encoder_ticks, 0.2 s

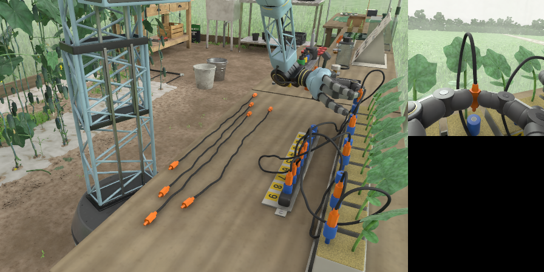R joints -13 89 33 92 12 -95 58, 797 400 151, 100 3 -5, 3 -100 -1, 5, tips 0 -16 158, 30 98 175, 0 12 161, -30 98 175. Torso joints 754. Base. Camera 1195 -618 495, -66 60 -45, 67 74 1
1899,3057,2429,3093,2184,969,2706,5,0,-16,158,30,98,175,0,12,161,-30,98,175,754,0,0,2048

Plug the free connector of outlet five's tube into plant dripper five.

1900,3058,2429,3093,2184,970,2706,0,0,3,146,30,95,176,0,-20,136,-30,96,176,754,0,0,2048
